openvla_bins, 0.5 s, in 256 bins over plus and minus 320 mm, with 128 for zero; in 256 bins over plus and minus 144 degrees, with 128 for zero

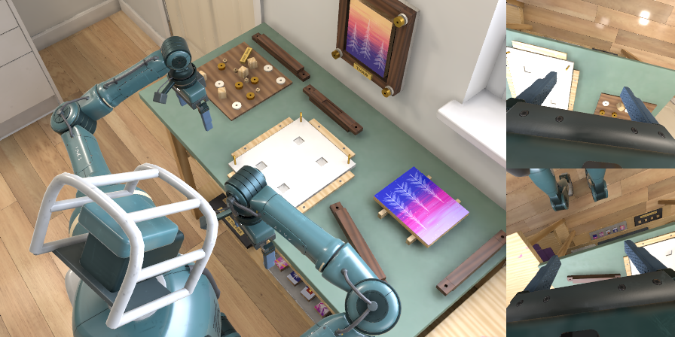R 2 155 1152, 7 59 81, -52 -67 53, 110. L -151 -146 1430, 13 59 80, -60 -60 53, 110. Base. Camera 1261, -7 -59 -81

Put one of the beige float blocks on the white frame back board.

128 128 128 128 128 128 255 141 127 148 127 125 129 255 128 128 128
